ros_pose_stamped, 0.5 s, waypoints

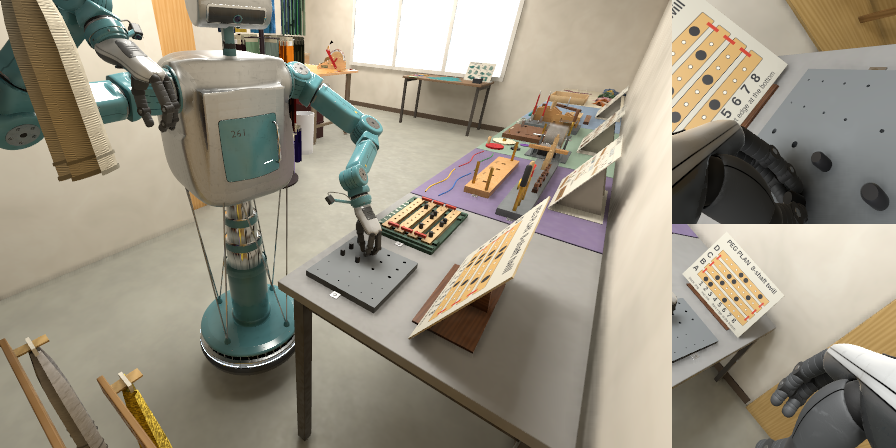R 356 -330 432, 0 0 -100, 95 30 0, 33, tips 15 23 124, 24 71 125, 6 70 125. L 523 128 18, -1 0 -100, -99 16 0, 8, tips 15 -34 124, 24 -56 125, 6 -58 125. Base. Camera 1042 -542 595, -60 62 -50, 70 71 4
right_pose: {position: {x: 0.3564, y: -0.3299, z: 0.4325}, orientation: {x: 0.593, y: 0.805, z: 0.001, w: 0.000}}
right_gripper: {position: 0.0328}
right_thumb: {thumb_x: 0.0147, thumb_y: 0.0228, thumb_z: 0.1244}
right_index: {index_x: 0.0238, index_y: 0.0707, index_z: 0.1251}
right_middle: {middle_x: 0.0061, middle_y: 0.0705, middle_z: 0.1252}
left_pose: {position: {x: 0.5229, y: 0.1277, z: 0.0175}, orientation: {x: 0.648, y: -0.762, z: -0.001, w: 0.002}}
left_gripper: {position: 0.0082}
left_thumb: {thumb_x: 0.0148, thumb_y: -0.0338, thumb_z: 0.1243}
left_index: {index_x: 0.0240, index_y: -0.0562, index_z: 0.1252}
left_middle: {middle_x: 0.0063, middle_y: -0.0577, middle_z: 0.1250}
base: {forward: 0.0000, left: 0.0000, turn_left: 0.000}

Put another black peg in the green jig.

right_pose: {position: {x: 0.3563, y: -0.3299, z: 0.4325}, orientation: {x: 0.593, y: 0.805, z: 0.001, w: 0.001}}
right_gripper: {position: 0.0327}
right_thumb: {thumb_x: 0.0148, thumb_y: 0.0225, thumb_z: 0.1245}
left_pose: {position: {x: 0.5225, y: 0.1294, z: 0.0520}, orientation: {x: 0.648, y: -0.762, z: -0.001, w: 0.002}}
left_gripper: {position: 0.0000}
left_thumb: {thumb_x: 0.0161, thumb_y: -0.0418, thumb_z: 0.1220}
left_index: {index_x: 0.0231, index_y: -0.0529, index_z: 0.1242}
left_middle: {middle_x: 0.0062, middle_y: -0.0541, middle_z: 0.1235}
base: {forward: 0.0001, left: 0.0003, turn_left: 0.000}
